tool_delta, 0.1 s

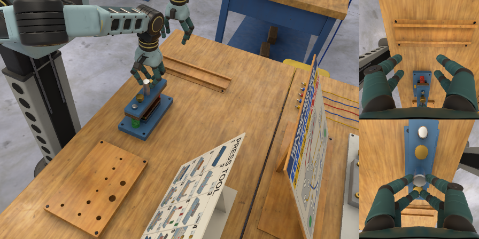R -57 645 748, 0 100 0, -94 0 34, 20, tips 18 -17 131, 19 19 131, -19 9 129, -19 -9 128. L 30 612 975, 0 100 0, 91 0 -42, 66, tips 19 41 131, 19 -41 131, -19 -41 131, -19 41 131. Camera 803, 5 74 67, 100 -7 0

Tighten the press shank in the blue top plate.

R505489500500500582485t500506497i500493498m500500499r500500500 L500500500500500500501t500501500i500500500m500500500r500500500
